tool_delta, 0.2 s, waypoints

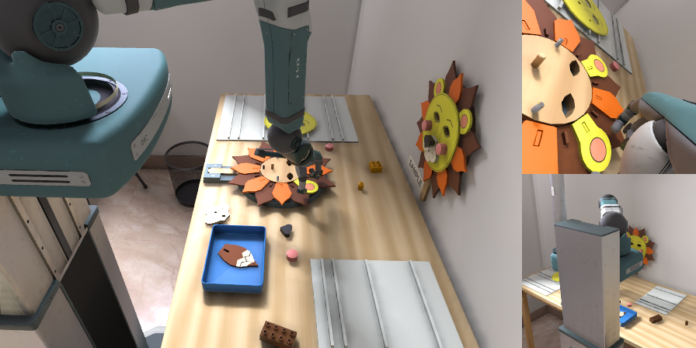R 136 658 776, 15 98 -11, 57 1 82, 37, tips 15 11 113, 15 83 114, 6 44 68. Base. Camera 695, 0 62 78, 100 0 0

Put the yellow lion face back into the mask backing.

R498500488500500500501t500500501i500500500m500500505 B500500500
